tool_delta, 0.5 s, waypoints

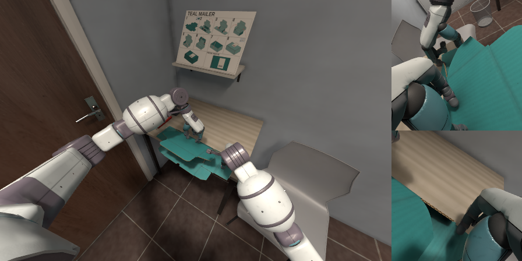R 163 622 407, -7 100 4, 44 -1 90, 33, tips 21 21 153, 22 95 154, 9 55 91. L -20 548 511, -15 99 6, -91 -16 38, 19, tips 22 -32 153, 22 -88 155, 9 -54 93. Base. Head 18 44. Camera 1425, 0 69 72, 100 0 0

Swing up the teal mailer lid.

R497499524501499500501t501499500i500499500m500500500 L498500503500500500497t500500500i500506499m500500500 B500500500
